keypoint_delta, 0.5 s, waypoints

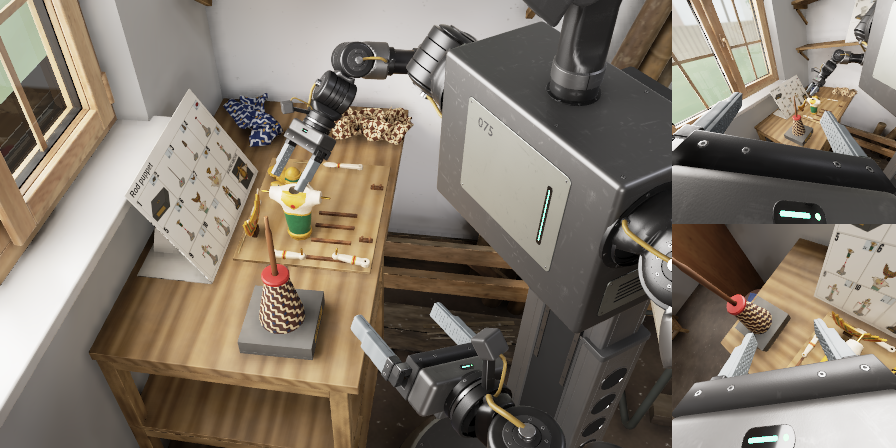R -147 938 1129, -51 69 -51, -61 13 78, 80. L 48 636 496, -50 7 86, 81 39 44, 110. Base. Camera 1941, -3 69 72, 100 5 0

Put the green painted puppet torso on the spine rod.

R534538506416536595545521639 L499501500 B500500500
